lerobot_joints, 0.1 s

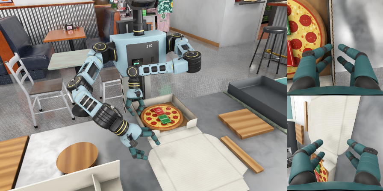R joints 65 36 -57 62 -81 72 -80, 625 -164 83, 17 64 -75, 14 -77 -62, 57, tips 18 -37 131, 19 37 131, -19 37 131, -19 -37 131. L joints 84 -4 -99 108 -120 85 24, 322 -133 45, 34 -14 -93, -5 -99 13, 13, tips 19 15 130, 19 -14 130, -19 -15 130, -19 14 130. Torso joints 633. Base. Camera 1126 -334 622, -83 26 -50, 33 94 -5
{"right_j1.pos": 65.0, "right_j2.pos": 36.2, "right_j3.pos": -57.2, "right_j4.pos": 62.1, "right_j5.pos": -80.6, "right_j6.pos": 72.5, "right_j7.pos": -80.0, "right_grip.pos": 51, "right_thumb_x.pos": 18.5, "right_thumb_y.pos": -36.8, "right_thumb_z.pos": 131.1, "right_index_x.pos": 18.6, "right_index_y.pos": 36.6, "right_index_z.pos": 131.3, "right_middle_x.pos": -18.6, "right_middle_y.pos": 36.7, "right_middle_z.pos": 131.1, "right_ring_x.pos": -18.6, "right_ring_y.pos": -36.8, "right_ring_z.pos": 131.3, "left_j1.pos": 84.0, "left_j2.pos": -4.5, "left_j3.pos": -99.1, "left_j4.pos": 108.0, "left_j5.pos": -120.0, "left_j6.pos": 84.6, "left_j7.pos": 24.2, "left_grip.pos": 11, "left_thumb_x.pos": 18.6, "left_thumb_y.pos": 14.7, "left_thumb_z.pos": 130.1, "left_index_x.pos": 18.6, "left_index_y.pos": -14.1, "left_index_z.pos": 130.0, "left_middle_x.pos": -18.6, "left_middle_y.pos": -14.5, "left_middle_z.pos": 129.9, "left_ring_x.pos": -18.6, "left_ring_y.pos": 13.7, "left_ring_z.pos": 129.9, "t1.pos": 632.8, "forward.pos": 0.0, "left.pos": 0.0, "turn_left.pos": 0.0}

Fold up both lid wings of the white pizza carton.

{"right_j1.pos": 64.9, "right_j2.pos": 36.2, "right_j3.pos": -57.2, "right_j4.pos": 62.1, "right_j5.pos": -80.6, "right_j6.pos": 72.5, "right_j7.pos": -80.0, "right_grip.pos": 51, "right_thumb_x.pos": 18.5, "right_thumb_y.pos": -36.3, "right_thumb_z.pos": 131.1, "right_index_x.pos": 18.6, "right_index_y.pos": 36.6, "right_index_z.pos": 131.3, "right_middle_x.pos": -18.6, "right_middle_y.pos": 37.1, "right_middle_z.pos": 131.1, "right_ring_x.pos": -18.6, "right_ring_y.pos": -37.2, "right_ring_z.pos": 131.3, "left_j1.pos": 84.0, "left_j2.pos": -4.4, "left_j3.pos": -99.0, "left_j4.pos": 108.2, "left_j5.pos": -120.0, "left_j6.pos": 84.7, "left_j7.pos": 24.3, "left_grip.pos": 0, "left_thumb_x.pos": 18.6, "left_thumb_y.pos": -0.3, "left_thumb_z.pos": 123.1, "left_index_x.pos": 18.6, "left_index_y.pos": 8.9, "left_index_z.pos": 118.0, "left_middle_x.pos": -18.6, "left_middle_y.pos": 8.5, "left_middle_z.pos": 117.9, "left_ring_x.pos": -18.6, "left_ring_y.pos": -9.3, "left_ring_z.pos": 117.9, "t1.pos": 632.8, "forward.pos": 0.0, "left.pos": 0.0, "turn_left.pos": 0.0}
